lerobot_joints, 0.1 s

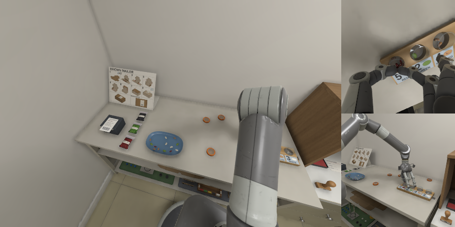R joints -24 45 -40 94 10 62 66, 637 -74 49, -4 -11 -99, -28 -95 12, 1, tips 0 -15 158, 30 104 171, 0 9 160, -30 105 171. Torso joints 695. Base. Camera 10 195 764, 60 33 -73, 48 -88 0
{"j1.pos": -24.4, "j2.pos": 45.5, "j3.pos": -40.3, "j4.pos": 94.0, "j5.pos": 9.8, "j6.pos": 61.7, "j7.pos": 65.9, "grip.pos": 1, "thumb_x.pos": 0.0, "thumb_y.pos": -15.2, "thumb_z.pos": 158.2, "index_x.pos": 30.3, "index_y.pos": 104.3, "index_z.pos": 171.4, "middle_x.pos": 0.0, "middle_y.pos": 8.9, "middle_z.pos": 160.2, "ring_x.pos": -30.3, "ring_y.pos": 105.0, "ring_z.pos": 171.4, "t1.pos": 694.8, "forward.pos": 0.0, "left.pos": 0.0, "turn_left.pos": 0.0}

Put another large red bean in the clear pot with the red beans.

{"j1.pos": -24.5, "j2.pos": 45.4, "j3.pos": -40.4, "j4.pos": 94.0, "j5.pos": 9.6, "j6.pos": 61.8, "j7.pos": 65.9, "grip.pos": 0, "thumb_x.pos": 0.0, "thumb_y.pos": -15.2, "thumb_z.pos": 158.2, "index_x.pos": 30.3, "index_y.pos": 101.1, "index_z.pos": 173.5, "middle_x.pos": 0.0, "middle_y.pos": 8.9, "middle_z.pos": 160.2, "ring_x.pos": -30.3, "ring_y.pos": 101.5, "ring_z.pos": 172.6, "t1.pos": 694.8, "forward.pos": 0.0, "left.pos": 0.0, "turn_left.pos": 0.0}
